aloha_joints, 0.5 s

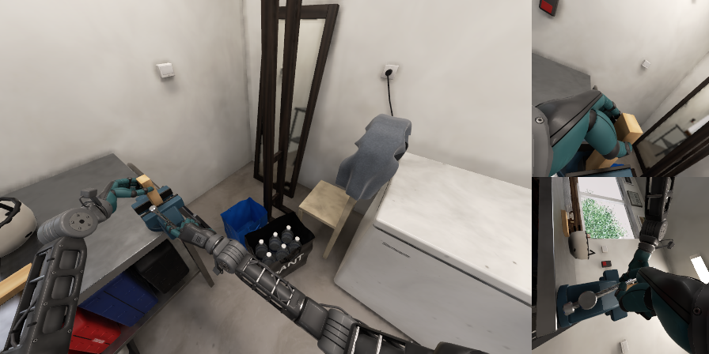R joints 20 1 -24 84 13 -4 -50, 704 -23 1003, 95 -4 -31, 24 74 63, 0, tips 33 78 95, 33 115 119, 5 40 64, -10 37 59. L joints 61 8 -27 52 53 -41 49, 821 50 1138, 26 -87 -43, -96 -28 0, 34, tips 16 -21 124, 21 -70 125, 4 -71 125, -13 -71 122. Torso joints 388. Base. Camera 230 -47 1561, 62 -42 -66, -56 -83 0
[1.064, 0.138, -0.475, 0.916, 0.932, -0.714, 0.853, 0.36, 0.016, -0.021, 0.124, 0.021, -0.070, 0.125, 0.004, -0.071, 0.125, -0.013, -0.071, 0.122, 0.342, 0.017, -0.415, 1.473, 0.230, -0.075, -0.879, 0.00, 0.033, 0.078, 0.095, 0.033, 0.115, 0.119, 0.005, 0.040, 0.064, -0.010, 0.037, 0.059, 0.388, 0.000, 0.000, 0.000]

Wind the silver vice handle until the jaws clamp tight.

[1.066, 0.139, -0.474, 0.912, 0.934, -0.717, 0.851, 0.21, 0.018, -0.049, 0.116, 0.021, -0.053, 0.120, 0.004, -0.063, 0.123, -0.012, -0.066, 0.121, 0.437, 0.271, -0.539, 1.288, 0.366, 0.153, -0.721, 0.00, 0.033, 0.078, 0.094, 0.026, 0.112, 0.120, 0.005, 0.040, 0.065, -0.010, 0.037, 0.059, 0.388, 0.000, 0.000, 0.000]
